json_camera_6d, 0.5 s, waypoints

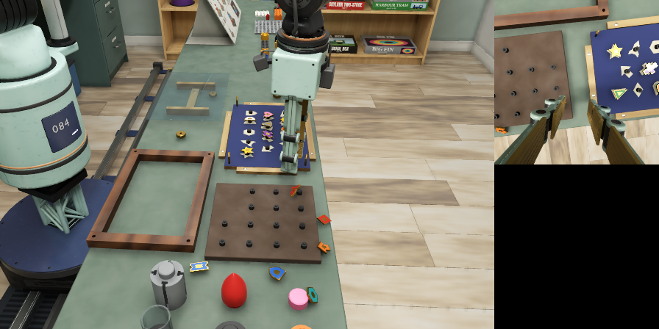R 96 -21 878, 0 79 61, 30 -58 76, 45. Base. Camera 589, 0 -80 -60
{"arm": {"position": [0.096, -0.021, 0.878], "rotation": [-0.953, -0.188, 0.237, 0.303, -0.579, 0.757], "gripper": 0.045}, "base": [0.000, 0.000, 0.000]}

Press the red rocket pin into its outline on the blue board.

{"arm": {"position": [0.105, 0.013, 0.850], "rotation": [-0.988, -0.090, 0.122, 0.152, -0.589, 0.794], "gripper": 0.045}, "base": [0.000, 0.000, 0.000]}
